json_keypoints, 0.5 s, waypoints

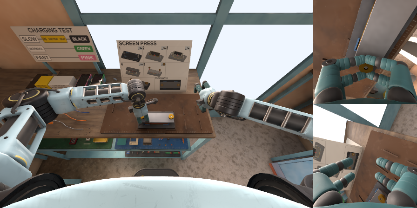R 476 -216 143, 69 3 -72, -68 -31 -67, 44, tips 19 -30 114, 19 30 114, -19 30 114, -19 -30 114. L 408 79 40, -1 1 -100, -93 -37 0, 0, tips 19 6 107, 19 -4 107, -19 -2 107, -19 7 110. Base. Head 0 56. Camera 126 -1 594, 56 0 -83, 0 -100 0
{"right": {"points": [392.9, -219.8, 230.0, 497.6, -205.8, 164.7, 453.9, -225.6, 121.9], "thumb": [18.6, -30.5, 114.3], "index": [18.6, 30.0, 114.0], "middle": [-18.6, 30.1, 114.0], "ring": [-18.6, -30.1, 114.0]}, "left": {"points": [408.9, 77.6, 159.6, 398.9, 75.1, 39.6, 417.5, 82.4, 39.6], "thumb": [18.6, 5.5, 107.3], "index": [18.6, -3.9, 107.4], "middle": [-18.6, -2.3, 107.4], "ring": [-18.6, 6.7, 109.7]}, "base": [0.0, 0.0, 0.000], "head": [0.000, 0.977]}

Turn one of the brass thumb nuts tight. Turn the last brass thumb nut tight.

{"right": {"points": [392.5, -219.9, 230.3, 497.1, -206.0, 164.7, 453.4, -225.7, 122.1], "thumb": [18.6, -30.3, 114.3], "index": [18.6, 31.3, 113.5], "middle": [-18.6, 31.6, 113.8], "ring": [-18.6, -31.3, 113.5]}, "left": {"points": [406.4, 77.3, 157.8, 396.6, 76.8, 37.8, 416.4, 79.9, 37.8], "thumb": [18.6, -2.7, 100.2], "index": [18.6, 12.0, 94.1], "middle": [-18.6, 12.0, 93.7], "ring": [-18.6, -12.5, 92.2]}, "base": [-0.2, 0.0, 0.000], "head": [0.001, 0.977]}
